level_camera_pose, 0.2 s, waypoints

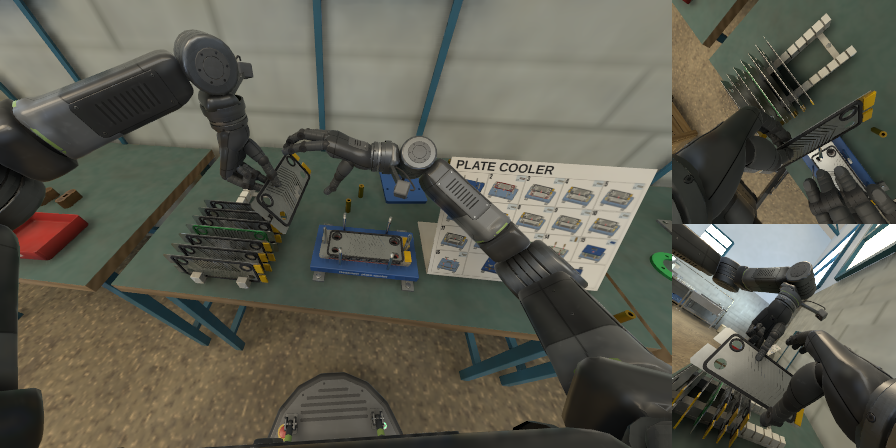R -59 287 410, -78 62 9, -61 -79 8, 96, tips 15 -17 120, 21 111 122, 4 112 122, -13 111 119, -28 109 99. L -135 300 385, 64 77 -8, 76 -64 -9, 0, tips 15 -40 124, 24 -54 126, 6 -54 125, -10 -42 56, -22 -41 51. Base. Head -3 46. Camera 539, 0 75 67, 100 0 0
R485572352422562509439421508096t500500500i500500500m500500500r500500500l500500500 L466575346564577492576436491000t500500500i500500500m500500500r500500500l500500500 B500500500 E500500

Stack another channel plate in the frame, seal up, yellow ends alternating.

R484573352421561509439421508096i499501499l500501500 Lt503477490i498512495m499509496r500500501
